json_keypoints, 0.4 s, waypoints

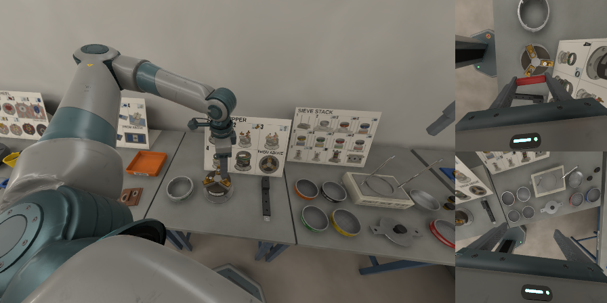R 583 -295 474, 0 0 -100, 0 -100 0, 128. L 436 238 218, 1 1 -100, 80 60 1, 74. Base. Camera 125 40 680, 60 34 -72, 49 -87 0
{"right": {"points": [582.4, -295.7, 593.7, 582.5, -221.3, 473.9, 582.7, -369.3, 473.5]}, "left": {"points": [435.0, 236.9, 338.0, 473.4, 265.6, 218.5, 398.1, 209.7, 217.6]}, "base": [0.0, 0.0, 0.000]}

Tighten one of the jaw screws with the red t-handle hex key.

{"right": {"points": [583.0, -295.3, 593.5, 582.9, -221.1, 473.6, 583.0, -369.1, 473.4]}, "left": {"points": [436.3, 238.7, 345.1, 464.3, 269.2, 224.9, 408.5, 206.5, 225.3]}, "base": [0.0, -0.1, 0.000]}
